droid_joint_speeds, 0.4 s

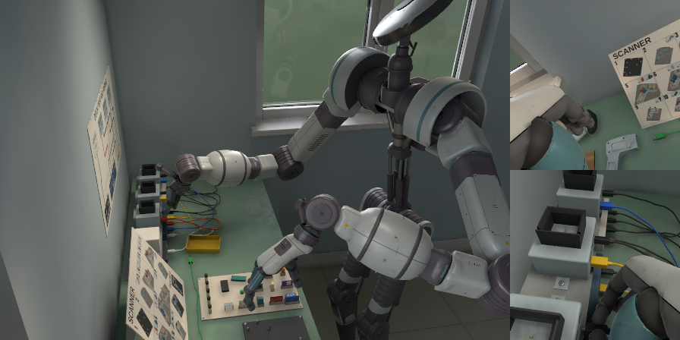R joints 21 27 -2 92 5 -97 127, 657 -503 834, 50 14 -85, -43 -82 -38, 0, tips 23 44 133, 27 71 136, 9 56 78. L joints 42 57 -38 123 41 -81 48, 604 273 1053, 0 0 -100, -100 0 0, 119, tips 21 14 152, 30 -130 154, 6 -130 154. Torso joints 568. Base. Camera 1069 1059 1911, -40 -78 -49, -89 46 1

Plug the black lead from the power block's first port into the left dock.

[0.01, 0.00, 0.00, -0.02, 0.00, 0.01, 0.00, 1.00, 0.003, 0.011, -0.008, 0.003, -0.010, -0.010, 0.000, 0.000, 0.000, 0.00, 0.00, 0.00, 0.00, 0.00, 0.00, 0.00, 0.00, 0.000, 0.000, 0.000, 0.000, 0.000, 0.000, 0.000, 0.000, 0.000, 0.000, 0.000, 0.000, 0.000]
